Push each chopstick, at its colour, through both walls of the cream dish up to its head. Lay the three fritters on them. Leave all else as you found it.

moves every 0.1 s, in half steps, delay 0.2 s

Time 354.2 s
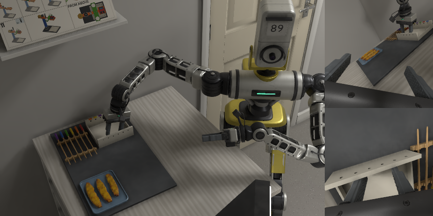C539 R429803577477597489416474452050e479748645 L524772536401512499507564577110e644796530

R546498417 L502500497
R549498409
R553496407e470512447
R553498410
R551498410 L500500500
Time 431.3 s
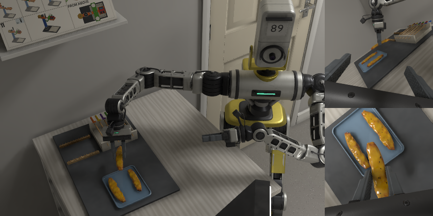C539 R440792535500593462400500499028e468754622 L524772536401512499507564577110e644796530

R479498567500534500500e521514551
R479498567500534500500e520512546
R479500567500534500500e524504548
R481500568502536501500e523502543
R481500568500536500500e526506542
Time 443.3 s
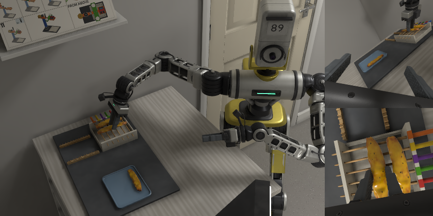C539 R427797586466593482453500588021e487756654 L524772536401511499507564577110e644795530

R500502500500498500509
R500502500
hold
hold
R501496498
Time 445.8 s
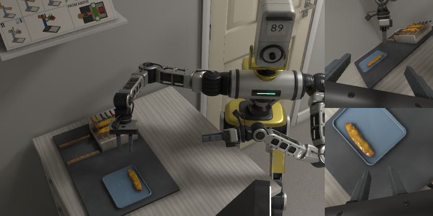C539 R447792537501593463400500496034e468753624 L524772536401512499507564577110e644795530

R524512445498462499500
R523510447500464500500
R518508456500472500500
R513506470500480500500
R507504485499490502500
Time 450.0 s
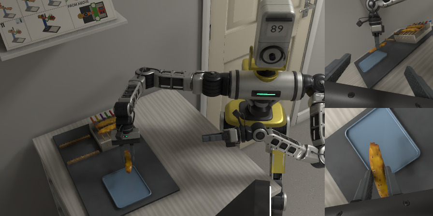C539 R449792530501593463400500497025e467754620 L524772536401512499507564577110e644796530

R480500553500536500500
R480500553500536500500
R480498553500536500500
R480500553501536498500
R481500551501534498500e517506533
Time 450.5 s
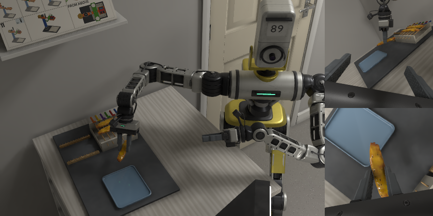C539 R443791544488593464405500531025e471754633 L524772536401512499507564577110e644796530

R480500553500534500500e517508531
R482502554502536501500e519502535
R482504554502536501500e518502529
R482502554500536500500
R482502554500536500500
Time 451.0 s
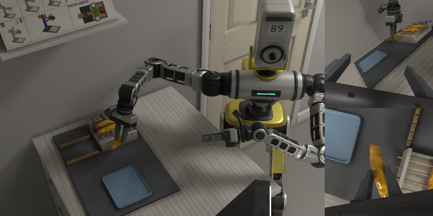C539 R438792559477593471421499561025e477756642 L524772536401512499507564577110e644796530

R482504554500536500500
R482504549500534500500
R485508546500530500500
R489520532500520500500
R493528515500510500500e507506508
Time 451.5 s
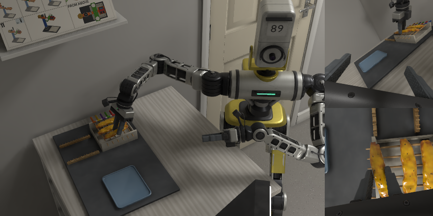C539 R433793573468593480446500584025e482755649 L524772536401512499507564577110e644796530

R498524506e503510502
R502514501
R500508500
hold
hold
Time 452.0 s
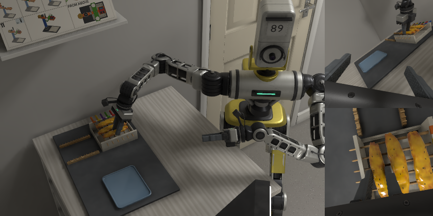C539 R432798577467593482452500588025e483756650 L524772536401511499507564577110e644796530

hold
R501498498500502500500
R501498498500502500504
R500500500
R500496500
R500468500
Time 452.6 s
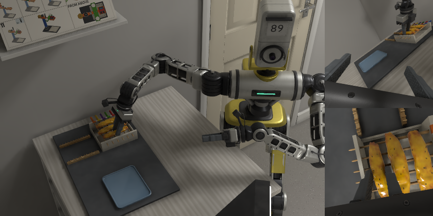C539 R432798577467593482453500588029e483756650 L524772536401512499507564577110e644796530

R502440497
R513442483501500498500
R526460462502500497531e476492472
R540480440502500497500e468496456
R553494424504500495540e462498444
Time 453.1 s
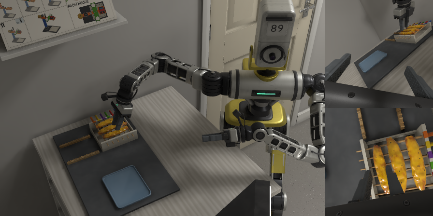C539 R434787574468593483453500588030e480754646 L524772536401512499507564577110e644796530

R559506416504500495530
R561516413502500494500
R561524413502500494500
R562528412502500494500
R561532413502500494500
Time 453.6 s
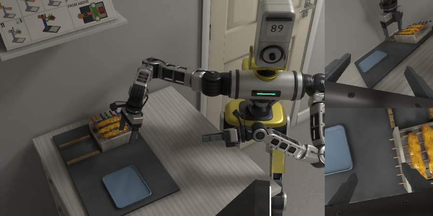C539 R449788552472595485453500588090e470752628 L524772536401512499507564577110e644796530

R557534418502500494500
R554536423504500495500
R550536428504500495500
R542532439
R532526454500500497500
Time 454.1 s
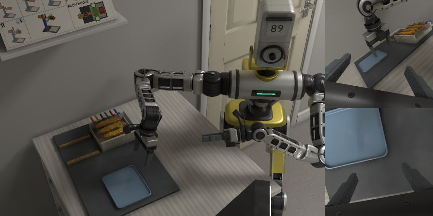C539 R465797529477597489453499588090e465752604 L524772536401512499507564577110e644796530

R519514475
R506504492
hold
hold
R494510498
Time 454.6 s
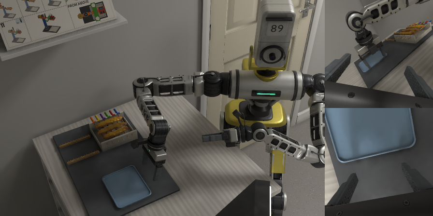C539 R471802521478597489453500588090e465753597 L524772536401512499507564577110e644796530

R489520494
R486528492
R484530488
R480522487
R474510488
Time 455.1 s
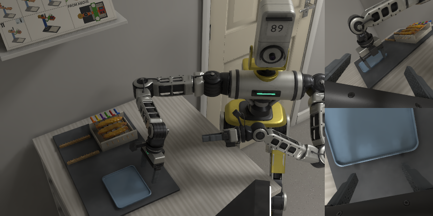C539 R469806520478597489453500588090e465754596 L524772536401512499507564577110e644796530

R468502486
R461500483
R457500480
R456500479
R456500479
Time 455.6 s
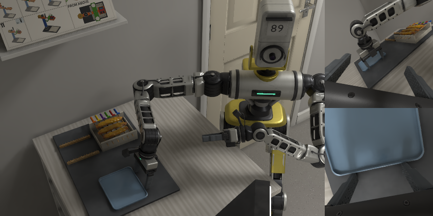C539 R460809515478597489453500588090e465755593 L524772536401512499507564577110e644796530

R457500480
R461500483
R465500483e501494483
R477500487
R486500492
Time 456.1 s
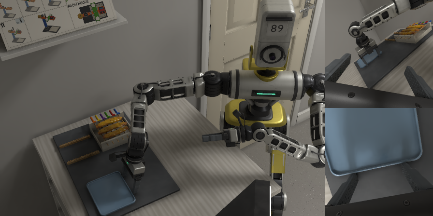C539 R449809510479597489453500588090e466755588 L524772536401512499507564577110e644796530

hold
R497500500
hold
hold
R508496503
R519488512
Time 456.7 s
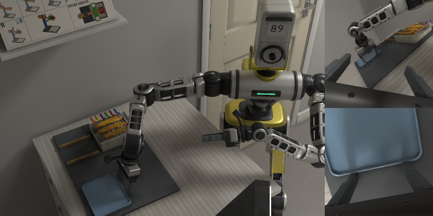C539 R446809509478597489453500588090e466755587 L524772536401512499507564577110e644796530

R529472525499500502500
R537458538498500503500
R541444549496500505500
R542438557495500506500
R542438564495500506500
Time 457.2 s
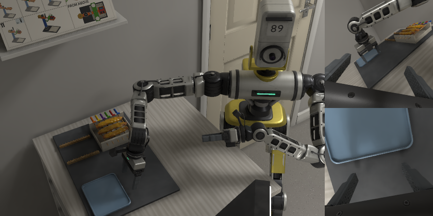C539 R453801515476596487453500588090e465753596 L524772536401511499507564577110e644796530

R543440566495500506500
R545448570494500505500
R547456574492500507500
R550460576494500508500
R550462573495500506500
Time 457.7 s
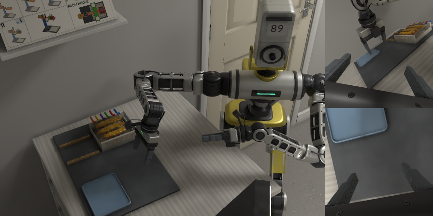C539 R465785533470593481453503588090e466752614 L524772536401511499507564577110e644796530

R540470560495500506500
R527480543
R514490521
R505498506500500500500
hold
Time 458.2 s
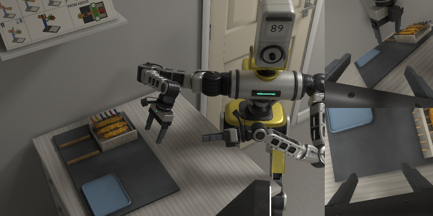C539 R475777549464590477453504588090e468753624 L524772536401512499507564577110e644796530

R500500500
hold
hold
hold
hold
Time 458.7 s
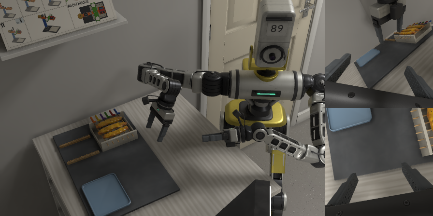C539 R476777549464590477453504588090e468753624 L524772536401512499507564577110e644796530

hold
hold
hold
hold
hold
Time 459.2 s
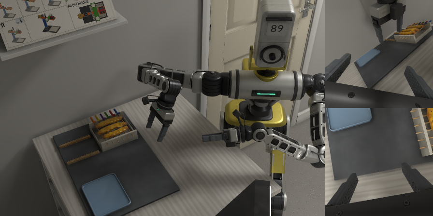C539 R476777549464590477453504588090e468753624 L524772536401512499507564577110e644796530

done
